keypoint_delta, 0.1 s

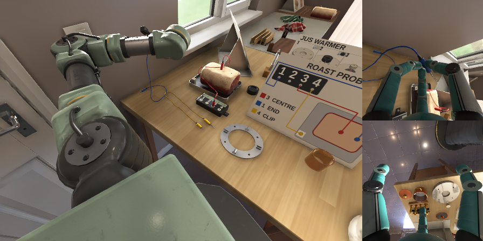R 496 298 -266, 0 100 0, -15 0 99, 142, tips 0 -82 147, 71 41 147, -71 41 147. L -84 292 687, -27 41 87, 0 -90 43, 8, tips 0 15 146, 7 -7 145, -8 -7 145. Base. Head 57 48. Camera 1421, 0 74 67, 100 0 0

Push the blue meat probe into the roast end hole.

L507492497505482505490466513t500496498i498503498m502503499 B500500500
